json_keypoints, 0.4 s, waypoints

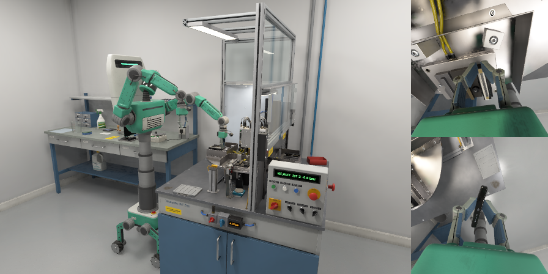R 491 -177 430, 14 -11 -98, -58 -81 0, 14. L 652 182 208, 0 0 -100, -1 -100 0, 8. Base. Camera 1399 -1767 781, -41 88 -23, 91 42 0
{"right": {"points": [473.7, -164.6, 548.2, 500.4, -163.4, 430.0, 480.6, -191.1, 430.1]}, "left": {"points": [653.0, 181.9, 327.7, 652.3, 167.7, 207.8, 652.6, 196.0, 207.7]}, "base": [0.0, 0.0, 0.000]}

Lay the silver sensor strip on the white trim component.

{"right": {"points": [473.7, -164.7, 548.1, 498.8, -165.7, 429.9, 482.3, -188.9, 430.1]}, "left": {"points": [652.9, 181.9, 325.1, 652.5, 168.0, 205.0, 652.9, 196.2, 205.1]}, "base": [-0.1, -0.1, 0.000]}
